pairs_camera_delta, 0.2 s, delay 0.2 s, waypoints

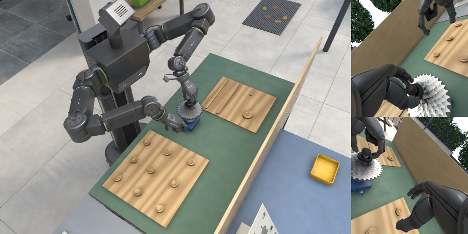R -2 55 1299, 4 62 78, 100 0 -5, 60, tips 12 3 105, 20 76 105, 5 76 105, -8 34 55, -18 33 50. L 68 -81 1431, 4 63 78, -67 -56 48, 34, tips 13 -16 105, 20 -62 105, 5 -62 106, -9 -34 55, -18 -33 50. Base. Camera 1259, -4 -62 -78

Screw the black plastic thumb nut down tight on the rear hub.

R: position x=-2 y=+0 z=+0 rotation rx=+0.1 ry=-0.5 rz=-0.8 grip=-1 thumb thumb_x=+0 thumb_y=+1 thumb_z=+0 index index_x=+0 index_y=+0 index_z=+0 middle middle_x=+0 middle_y=+0 middle_z=+0 ring ring_x=+0 ring_y=+0 ring_z=-1 little little_x=-1 little_y=+0 little_z=+0 | L: position x=+1 y=+0 z=-2 rotation rx=-2.6 ry=-34.6 rz=-46.1 grip=+1 thumb thumb_x=+0 thumb_y=+0 thumb_z=+0 index index_x=+0 index_y=+0 index_z=+0 middle middle_x=+0 middle_y=+0 middle_z=+0 ring ring_x=+0 ring_y=+0 ring_z=-1 little little_x=+1 little_y=+0 little_z=-1 | base forward=+0 left=+0 turn_left=+0.0
